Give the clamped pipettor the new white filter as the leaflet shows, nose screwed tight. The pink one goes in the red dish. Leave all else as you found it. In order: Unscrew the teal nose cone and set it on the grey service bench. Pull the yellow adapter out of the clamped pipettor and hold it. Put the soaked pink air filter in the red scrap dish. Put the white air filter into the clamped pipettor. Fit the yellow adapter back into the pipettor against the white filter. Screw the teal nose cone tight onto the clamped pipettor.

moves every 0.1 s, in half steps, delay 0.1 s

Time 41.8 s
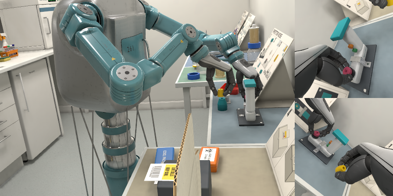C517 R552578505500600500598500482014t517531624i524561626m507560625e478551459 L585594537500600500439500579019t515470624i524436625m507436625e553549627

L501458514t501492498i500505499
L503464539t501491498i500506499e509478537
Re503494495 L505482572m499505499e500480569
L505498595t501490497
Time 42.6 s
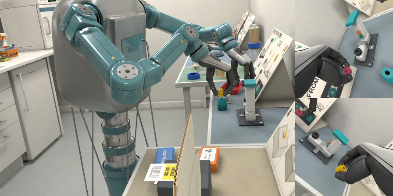C517 R552578505500600500598500482014t517531624i524561626m507560625e479551459 L586587561500600500439501579018t515469624i524437626m506437625e550543650

L504504606
L505504604
L506504605
L505506604
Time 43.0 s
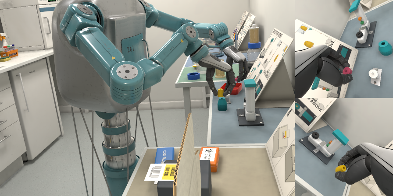C517 R552578505500600500598500482014t517531624i524561625m506560625e479551459 L587588583500600500439501579018t515470624i524437626m506437625e542535668

L504506606
L504508601
L504512593
L504520569502500501500
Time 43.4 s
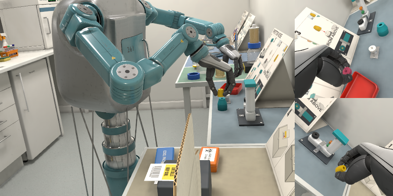C517 R552578505500600500598500482014t517531624i524561625m506560625e479551459 L588589605500600500439501579018t515470624i524437626m506437625e532524681

L502528540
Rt499512497 L501526514
hold
L500504500
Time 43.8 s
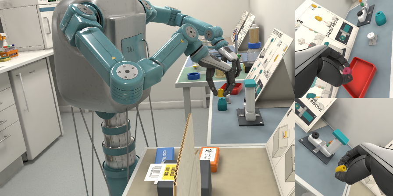C517 R552578505500600500598500482014t516531624i524561625m506560625e479551459 L588594614500600500439500579018t515470624i524437626m506437625e529521684

hold
Li498506498
L498502499
L497514498
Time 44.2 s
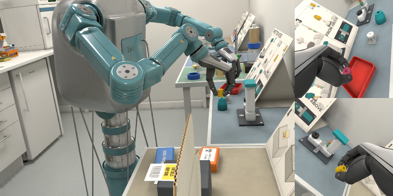C517 R552578505500600500598500482014t516531624i524560625m506560625e479551459 L588594615500600500439500579018t515470624i524437626m506437625e529521684

L496530500t500492498i499505498m500504498
L496544500
L497550501
L498542499
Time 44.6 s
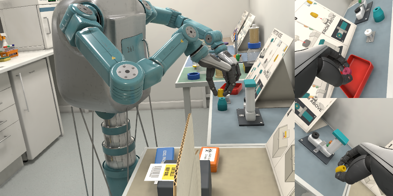C517 R552578505500600500598500482014t516531624i524560625m506560625e479551459 L587599614500600500439500579018t515470624i524437625m506437625e530523683

L500530500
L500516500
Lt501493498i499504499m500503499
L500500500498498499500t500498500i500501500m500501500
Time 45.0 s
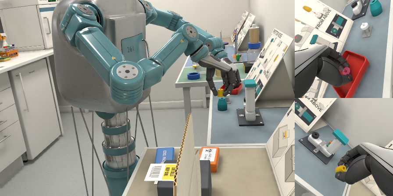C517 R552578505500600500598500482014t516531624i524560625m506560625e479551459 L587606614500600500439500579018t515470624i524437625m506437625e530527682

L500498500498496499500t500501500i500499500m500499500
L500500500500496500500t500501500i500499500m500499500
L500500500t500501500i500498500m500498500
Lt500502500i500497500m500497500
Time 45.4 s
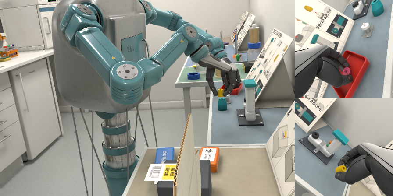C517 R552578505500600500598500482014t516531624i524560625m506560625e479551459 L587606614500600500437500578021t515472624i524436625m506436625e530527682

Lt500504500i500497500m500496500
Lt500503500i500497500
Lm500498500
L500490500
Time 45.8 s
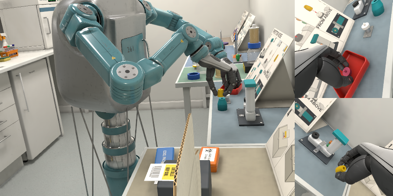C517 R552578505500600500598500482014t516531624i524560625m506560625e479551459 L587606614500600500437500578028t515475624i524433625m506432625e530527682

L500472500i500499500
L499446495t501504500i500496500m500496500
L495424485i500496500
L486430460
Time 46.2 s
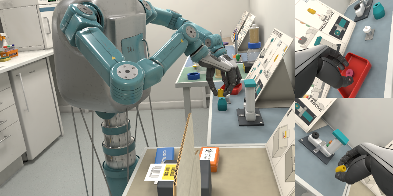C517 R552578505500600500598500482014t516531624i524560625m506560625e479551459 L587601614500600500437500578031t515476624i524430625m506430625e529524683

L474462425500502500500t500501500e521510484
L466490399e533540466
L463498391500502500500
L462502393500502500500
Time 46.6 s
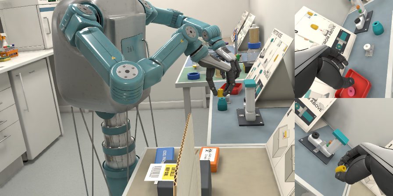C517 R552578505500600500598500482014t516531624i524560625m506560625e479551459 L582591600500600500438500578036t515479624i524428625m506428625e533525680

L465500397
L472506417500502500500
L482516448
L491520476
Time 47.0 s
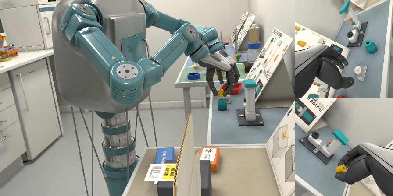C517 R552578505500600500598500482014t516531624i524560625m506560625e479550459 L575592580500600500439500579037t515479624i524427625m506428625e540538669

hold
hold
hold
L499512502
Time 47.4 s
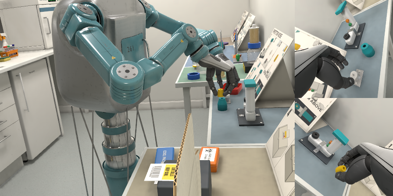C517 R552578505500600500598500482014t516531624i524560625m506560625e479550459 L574594577500600500439500579037t515479624i524427625m506428625e540540666

L499524502
L500534500
L502536501t500497500i500503500m501502500
L500534500t500495500i500505500m501504500
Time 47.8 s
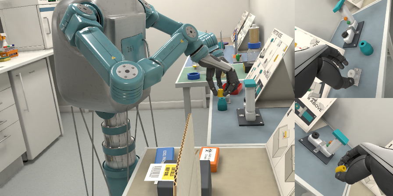C517 R552578505500600500598500482014t516531624i524560625m506560625e479550459 L574598577500600500439500579037t515479624i524427625m506428625e540542666

L500526500t500495500m500504500
L500512500t500495500i500505500m500505500
Lt500496500i500505500m500505500
Lt500496500i500505500m500505500
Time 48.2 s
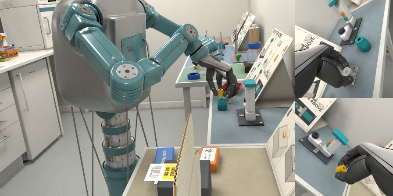C517 R552578505500600500598500482014t516531624i524560625m506560625e479550459 L574604577500600500439500579026t515474624i524433625m506432625e539544665

Lt500496500i500505500m500505500
Lt500501500i499500500m500505500
Lt500497499i499502499m500501499
L500502500t500491497i499504498m500502498
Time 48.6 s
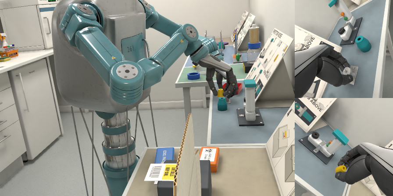C517 R552578505500600500598500482014t516531624i524560625m506560625e479550459 L574603577500600500439500579020t515472625i524437626m507437626e539544666

Lt501489497
Lt501491498i500504499m500503499
L500492500i500505499m499504499
L500480500
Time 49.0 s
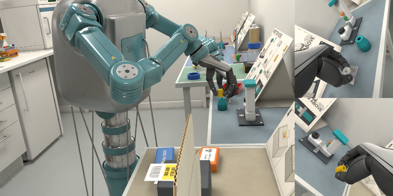C517 R552578505500600500598500482014t516531624i524560625m506560625e479550459 L574604577500600500439500579019t515470624i524437625m507437625e539544665

L500460500t501491498
L500440500i499505499
L499432481m500505498
L498436448e534498462
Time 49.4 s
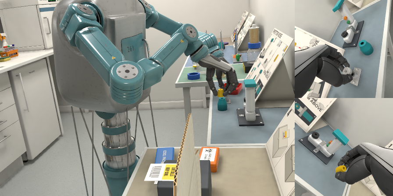C517 R552578505500600500598500482014t516531624i524560625m506560625e479550459 L574596577500600500439500579018t515470624i524437625m506437625e540541666

L498452416t501491497e545516429
L500472396t501490497e545528406
L510488390i499505498
L525494392i499506498
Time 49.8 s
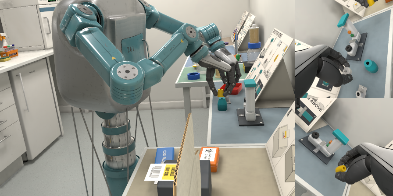C517 R552578505500600500598500482014t516531624i524560625m506560625e479551459 L574586562500600500439500579018t515470624i524437625m506437625e548544654

L541502401
L548506412t501489497m500506498
L542514434
L525526464
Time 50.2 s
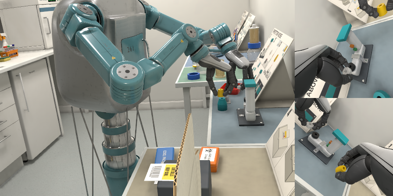C517 R552578505500600500598500482014t516531624i524560625m506560625e479551459 L581586541500600501439499579017t515470624i524438625m506437625e553547632

L511526488
L504514498
hold
hold
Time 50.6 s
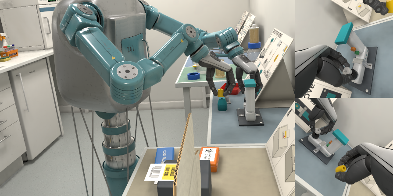C517 R552578505500600500598500482014t516531624i524560625m506560625e479551459 L584590536500600500439500579017t515470624i524438625m506437625e553548626

hold
L501508503
L501512503
L501514503
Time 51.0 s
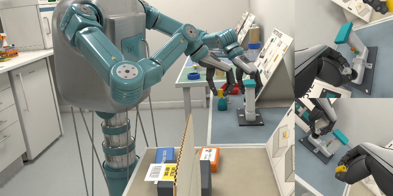C517 R552578505500600500598500482014t516531624i524560625m506560625e479551459 L584591537500600500439500579017t515470624i524438625m506437625e553548627

L500514500
L500514500
L500512500
hold
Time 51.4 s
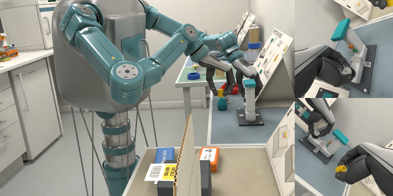C517 R552578505500600500598500482014t516531624i524560625m506560625e479551459 L584594537500600500439500579017t516470624i524438625m506437625e552549627

hold
L499504502500498500500t500491498i499505499m500504499
L499504502500494500500t500497500i500502500m500501500
Lt500501500i500499500m500499500
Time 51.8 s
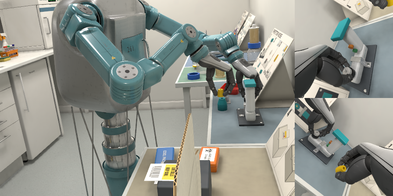C517 R552578505500600500598500482014t516531624i524560625m506560625e479551459 L584594536501600500438501579018t516470624i524438625m506437625e552550627

Rt499512496i499494498 L500502500i500498500
L502490501t500501499m500498500
R501500503t499510497i499495499m500495498 L501472503t500502500i500497500m500497501
R504500516t499508498i499496499m500496498 L493454512t500506500i500494500m500493500
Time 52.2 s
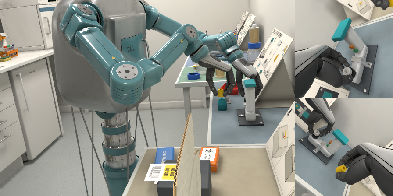C517 R552578505500600500598500482014t515531624i524560625m506560625e479551459 L585592537500600500437500578022t516472624i525435625m506436625e552550627

R510502538t500508498 L482448527t500506500i500493500m500493500e511476529
R518502566 L465460553i499495500
R523502585 L452482576
R527502598 L453496593t500506500i500494500m500494500
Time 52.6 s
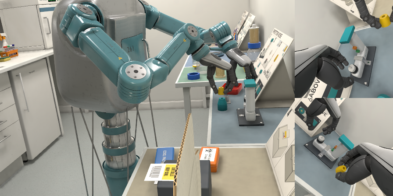C517 R555579515500600500598500482015t514531624i524561626m506561625e484552464 L579584544501600500437501578035t515478624i524428625m506429625e554546633

R531504603 L468500599t500509500i500492500m500491500
R540506599 L484504604501502503500i500493500
R551506587e554486579 L497508605501504503500
R574506547 L505508600
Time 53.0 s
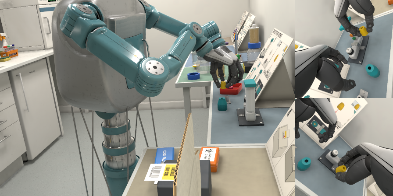C517 R562580535500600500598500482015t515531624i524561626m506561625e496553480 L574584565500600500438500578051t515486624i524421625m506420625e548544654

R594508508t501511497i499495498m500495498 L506508589500502500500
R592514484t501512497i499494498m500494498 L505506567
R575520481m500494497 L504504546
R547526486 L501502522
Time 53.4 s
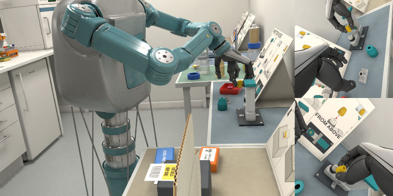C517 R580582538499600500598501482014t515531624i524560625m506561625e504548491 L575585582500600499439501579052t515487624i524420625m506420625e540535670

R521528491t502512496
R506522494
Rt501508498i499496499m500496499
hold
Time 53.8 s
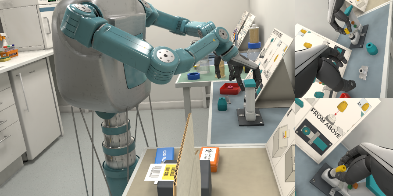C517 R584587536500600500598500482014t516531624i524560625m506560625e505548493 L575585583500600500439500579052t515487624i524420625m506419625e538534673

hold
R500506500
R500512500
R500516500
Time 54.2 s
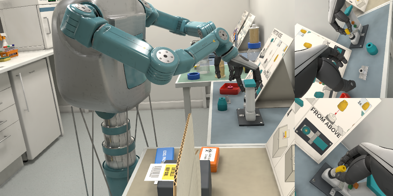C517 R584588536500600500598500482015t516531624i524561626m506561625e504548493 L575585583500600500439500579052t515487624i524420625m506419625e539534672

R500514500
R500514500
R500512500t500510497i499495498m500495498
hold
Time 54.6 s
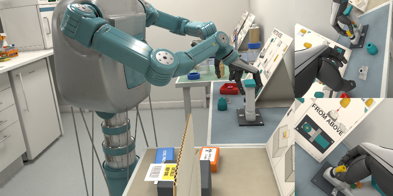C517 R584591536500600500598500482015t516531624i524561626m506561625e504550493 L575585583500600500439500579052t515487624i524420625m506419625e539534672

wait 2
Rt501511497
R500500500500498500500t500505499i500497499m500497499
R500500500500496500500t499500500i500499500m500499500
R500500500500496500500t500499500i500501500m500501500
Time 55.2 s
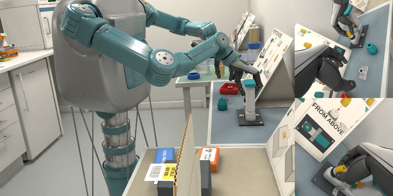C517 R584591536500600500598500483015t516531624i524561625m507560625e504550493 L575585583500600500439500579052t515487624i524420625m506419625e539534672

Rt500499500i500502500m500502500
R500494500t500498500i500503500m500503500
R502480501t500497500i500503500m500503500
R499460502t500493500i500508500m500509500e511480493
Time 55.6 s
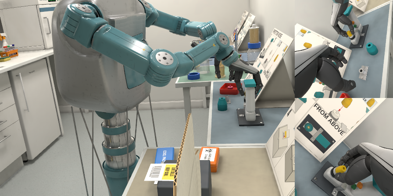C517 R584591536500600500599500484019t515528624i524563625m507563625e504550493 L575585583500600500439500579052t515487624i524420625m506419625e539534672

R488444505t500495500
R462446510m500505500 L500500493500496500500
R430460517 L498502476500488500500
R411474511 L496506459500480500500
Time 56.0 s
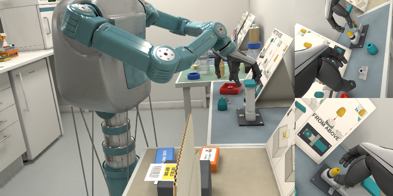C517 R581581537501600500599499484033t515523624i524570625m507571625e505547491 L575586583500600500438500578052t515487624i524420625m506419625e539534672

R407478490 L493508443500472500500
R424480459 L493510436500466500500e527552428
R452480426e466498430 L490512434501464498500e525550420
R476480405 L487514439501464498500
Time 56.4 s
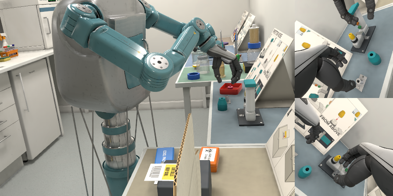C517 R563576536501600500599499484033t515522624i524571625m507571625e499551482 L574587573500600499424500566052t515487624i524420625m506419625e543543661

R485478397 L480514447500464500500
R485480397 L473516455500464500500
R485480397 L468518459500466500500
R485480397 L467518465500468500500
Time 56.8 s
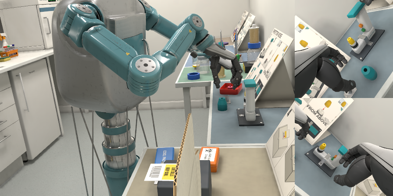C517 R559571515501600500599499484033t515522624i524571625m507571625e490549467 L570590561500600500410500544052t515487624i524420625m506419625e545553645

R485480397 L472516472500474500500
R487480402e450472443 L480510482500482500500
R488482408
R491484423t500495500i500505500m500505500
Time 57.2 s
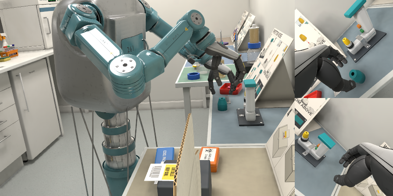C517 R556567494500600500599500484033t515522624i524571625m507571625e479545454 L564593555500600499403500526052t515487624i524420625m506419625e543560634

R492488445t500489500i500511500m500511500 L500500500
R495494469t500485500i500515500m500515500
R498498487t500483500i500517500m500517500
Rt500487500i500513500m500513500
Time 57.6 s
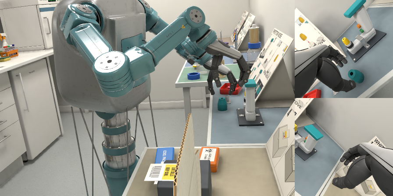C517 R554565482500600500599500484054t515513625i524581626m507582626e472541449 L564593555500600500403500525052t515487624i524420625m506419625e543560634

Rt500492500
hold
hold
hold
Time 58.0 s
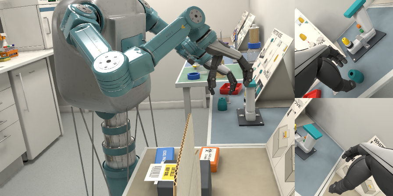C517 R554565482500600500599500484080t515499625i524594626m507594626e472541448 L564593555500600500403500525052t515487624i524420625m506419625e543560634

hold
R501500503
hold
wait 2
L500516500501494498500
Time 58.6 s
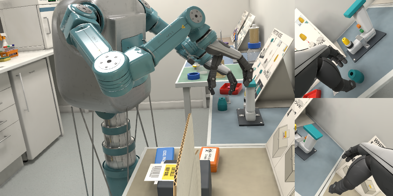C517 R554565482500600500599500484080t515499625i524594626m507594626e472541449 L564593555500600500403500525052t515487624i524420625m506419625e543560634

L501534498501488498500
L500552500500486500500
L500560500500486500500t500496500i500503500m500502500
L500554500500490500500t500494500i500505500m500504500e486514496
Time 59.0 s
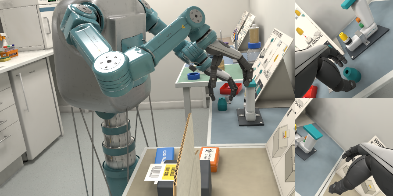C517 R554565482500600500599500484080t515499625i524594626m507594626e472541449 L564601555500600500402500517052t515487624i524420625m506420625e541563632

L500538500500492500500i500505500m500504500e493506496
L500520500t500496500i500505500m500504500
Lt500497500i500505500m500504500
Lt500497500i500505500m500504500
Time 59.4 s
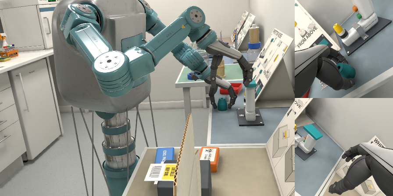C517 R554565482500600500599500484080t515499625i524594626m507594626e472541449 L564608555500600500401500513040t516481624i524426625m506425625e539565632

Lt500497500i500505500m501504500
Lt500497500i500505500m501504500
Lt500501500i500500499m500504500
Lm500504500
